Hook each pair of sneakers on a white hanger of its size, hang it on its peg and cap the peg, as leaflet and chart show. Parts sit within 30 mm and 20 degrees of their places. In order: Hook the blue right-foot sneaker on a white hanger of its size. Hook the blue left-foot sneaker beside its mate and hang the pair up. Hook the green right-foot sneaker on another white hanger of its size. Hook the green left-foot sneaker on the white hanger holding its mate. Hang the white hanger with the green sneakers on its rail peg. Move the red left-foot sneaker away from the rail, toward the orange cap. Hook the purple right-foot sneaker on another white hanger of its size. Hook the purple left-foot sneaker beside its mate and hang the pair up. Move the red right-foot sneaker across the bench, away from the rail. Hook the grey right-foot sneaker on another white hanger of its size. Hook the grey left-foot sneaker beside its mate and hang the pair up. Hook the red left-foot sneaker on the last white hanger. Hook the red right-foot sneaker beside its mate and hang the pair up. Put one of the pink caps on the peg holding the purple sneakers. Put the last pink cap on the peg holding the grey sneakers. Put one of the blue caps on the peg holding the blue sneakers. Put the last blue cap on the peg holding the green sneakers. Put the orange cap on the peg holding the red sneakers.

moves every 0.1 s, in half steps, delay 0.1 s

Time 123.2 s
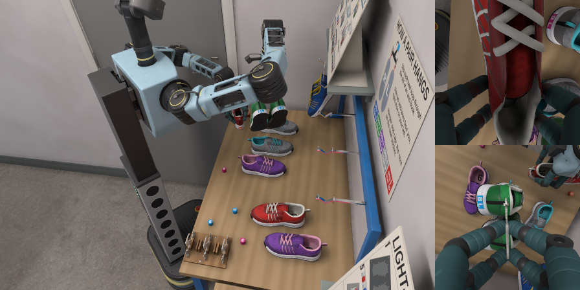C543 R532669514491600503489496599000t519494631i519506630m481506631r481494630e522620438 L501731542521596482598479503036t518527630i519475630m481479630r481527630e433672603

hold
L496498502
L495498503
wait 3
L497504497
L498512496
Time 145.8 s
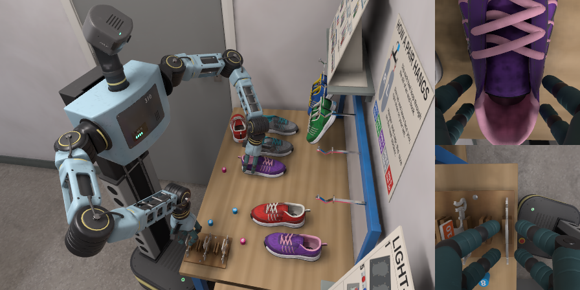C543 R445744395498600492403500525015t519484631i519516631m481516631r481484631e407650347 L509752488481598505476500403074t519545631i519455631m481454631r481545631e496661548

hold
hold
Lm500499500
hold
R496500499
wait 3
Rt500505500i500495500m500496500r500505500 Lt500493500i500506500m500505500r500494500
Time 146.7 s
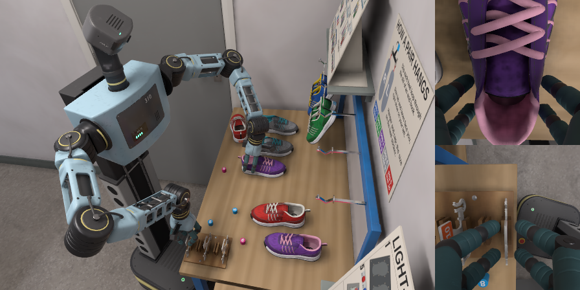C543 R445744395498600492403500525015t519484631i519516631m481516631r481484631e407650347 L509752488482598505476500403071t519544631i519456631m481456631r481544631e496661548

Lt500487500i500512500m500512500r500488500
Rt500505500i500495500m500496500r500505500 Lt500488500i500512500r500488500
Rt500505500i500495500m500496500r500505500 Lt500499500i500512500m500512500r500488500
Rt500505500i500495500m500496500r500505500 Lt500499500i500501500m500501500
Rt500505500i500495500m500496500r500505500 Lt500488498i500516497m500516497r500485497
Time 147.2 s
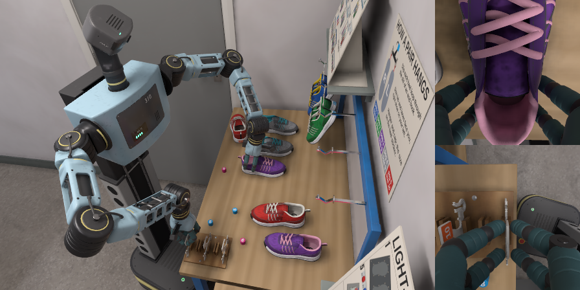C543 R445744395498600492403500525002t519491631i519510631m481511631r481490631e407650347 L510752488482598505476500403057t519537631i519464631m481465632r481533631e496661548

Rt500501500i500499500m500496500r500505500 Lt500476494i500532491m500532490r500469490
Rt500502499i500497499m500499500r500502499 Lt500469490i500544483m500544482r500458482
Rt500512494i500482491m500484492r500516491 Li500543483
Rt500521487i500468479m500471481r500530480 Lt500474492r500463483
Rt500527482i500461469m500463471r500537470 Lt500478493i500537484m500537484r500466484
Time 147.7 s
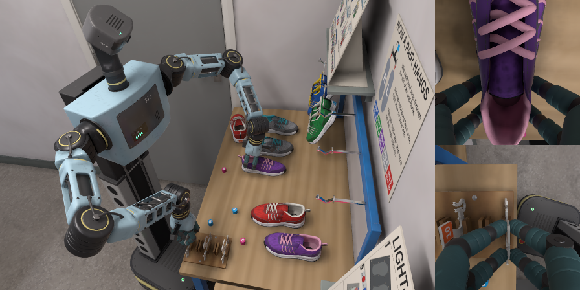C543 R445744395498600492403500525000t519494631i519508631m481508631r481494631e407650347 L510752488481598505476500403038t519527629i519472630m481473630r481524630e496661548

Rt500525483i500462470m500464472r500536472 Li500534485m500534485
Rr500535472
Li500530486
Rt500524484
hold
R497496500
R497488500 L498494499
R497476500 L498488499
R497452500 L497478500
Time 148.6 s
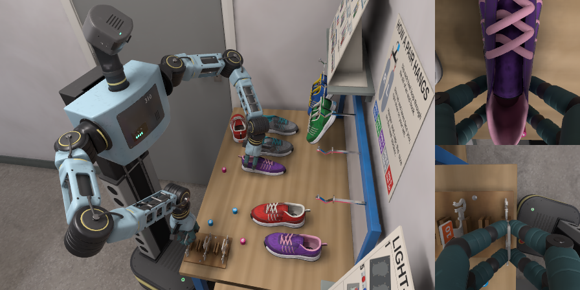C543 R445744395498600492403500525000t519495630i519507631m481507630r481495630e406650347 L510752488481598505476500403033t519525629i519476630m481476630r481522629e496661548

R498428499 L496468499499500502500
R500402503500506500500e481450489 L495452490493502505500
R503388505501516498500e481444494 L494434479485504511500e499488504
R508394515501534498500 L493414455472506521500e499478510
R516408524503550497500 L490400434463508529500
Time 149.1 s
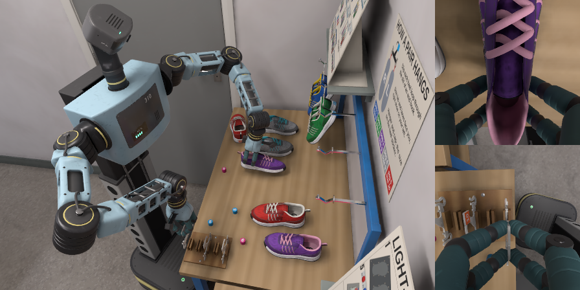C543 R446727395499600492404501529000t519495630i519507631m481507630r481495630e402641345 L509743486478598501475496403033t519525629i519476630m481476630r481522629e496658550

R521422534503564497500 L489394414454510532500
R523432538504570498500 L487396405452510532500
R522438542505574497500 L486400399450510531500
R522440545505576497500 L486402396449508530500
R522442545505578497500e533476517 L484402395447508528500
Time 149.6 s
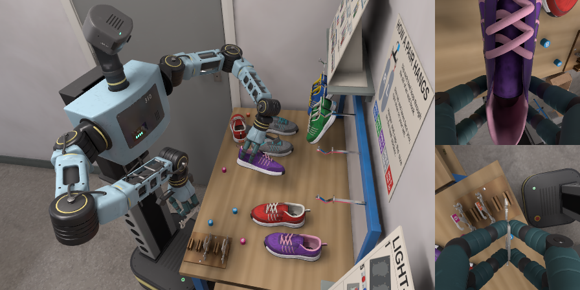C543 R450709402498600495428502569000t519495630i519507631m481507630r481495630e405635347 L506721467456586473474459413033t519525629i519476630m481476630r481522629e497656549

R522444545507580498500e531472519 L484404395447506526500
R523444543507580498500e530472520 L483406394448506524500
R523444543506580500500e532470524 L483408394448504521500
R526442540506580500500 L482410395446504520500
R526442540507580501500 L482412398448502518500
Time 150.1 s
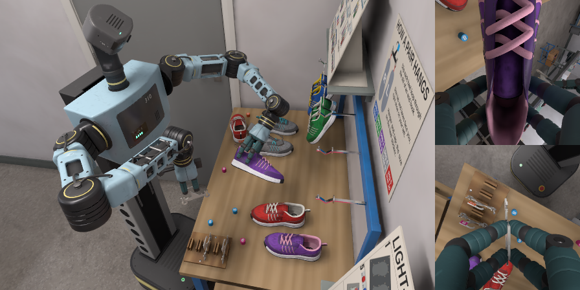C543 R456696412499600500482500598000t519495630i519507631m481507630r481495630e413628351 L503699443439560448481425437033t519525629i519476630m481476630r481522629e501659540

R529442540507580501500 L480416399448500518500
R530440539507578501500 L478420402449500517500
R534438540507578504500e525466529 L475424406450498515500
R537438540507576504500t500523485i500462469m500464471r500534473e525464532 L473432411451498514500
R541440538507570504500e526466535 L471448426456496512500
